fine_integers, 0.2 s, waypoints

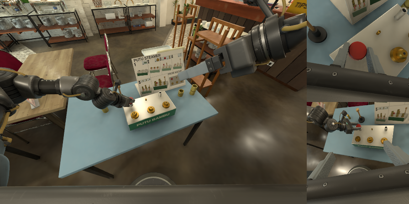R 383 -117 481, 45 58 -68, 68 -71 -16, 110. L 568 141 149, 61 -33 -72, -48 -88 0, 39. Base. Camera 127 0 646, 65 -1 -76, -1 -100 0
38283,-11652,48072,-23948,-8651,-9327,11000,56824,14122,14911,26658,-6887,10744,3888,0,0,0

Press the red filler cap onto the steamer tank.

38302,-11744,48051,-23946,-8646,-9327,11000,57120,14509,13252,26823,-6570,10809,0,1,0,0
